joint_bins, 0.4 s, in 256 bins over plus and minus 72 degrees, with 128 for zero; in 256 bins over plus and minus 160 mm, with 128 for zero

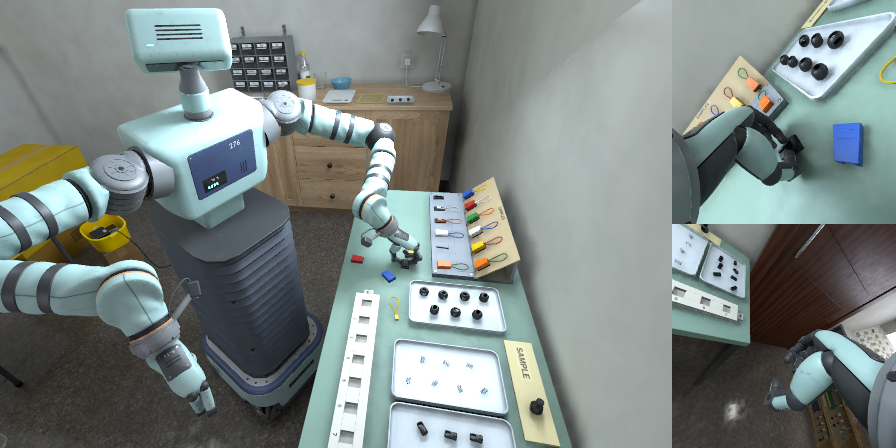R joints 66 96 -60 120 81 -69 83, 505 -360 163, 0 0 -100, 98 -17 0, 16, tips 14 19 91, 14 60 92, 5 36 62. L joints 60 56 -68 110 59 -101 131, 526 220 4, 3 1 -100, -89 -46 -3, 6, tips 14 -25 91, 15 -51 92, 5 -36 62. Torso joints 203. Base. Camera 846 -397 688, -53 58 -62, 77 64 -6

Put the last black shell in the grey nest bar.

128 128 128 128 128 128 128 53 128 128 128 128 128 128 128 128 128 128 128 128 128 128 128 128 7 129 127 127 129 130 127 128 128 126 128 128 128 128
